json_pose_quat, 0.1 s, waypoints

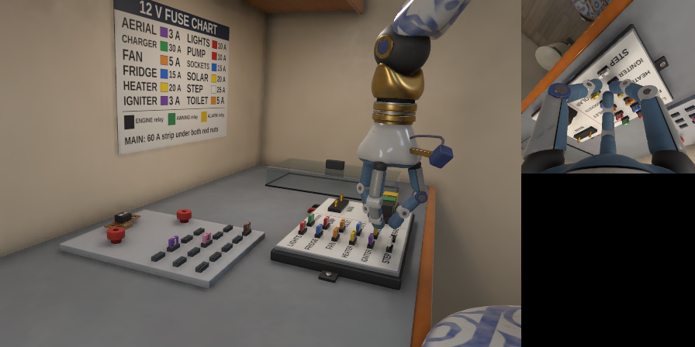R 351 -123 69, 0 0 -100, 82 58 0, 10, tips 0 -19 144, 9 5 143, -8 5 143. Base. Camera 145 435 254, 61 -76 -21, -77 -63 5
{"arm": {"position": [0.351, -0.123, 0.069], "rotation": [0.002, 0.460, 0.888, -0.001], "gripper": 0.010, "thumb": [0.000, -0.019, 0.144], "index": [0.009, 0.005, 0.143], "middle": [-0.008, 0.005, 0.143]}, "base": [0.000, 0.000, 0.000]}

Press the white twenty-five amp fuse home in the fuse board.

{"arm": {"position": [0.350, -0.123, 0.069], "rotation": [0.002, 0.420, 0.908, -0.001], "gripper": 0.018, "thumb": [0.000, -0.022, 0.147], "index": [0.014, 0.008, 0.147], "middle": [-0.014, 0.008, 0.147]}}
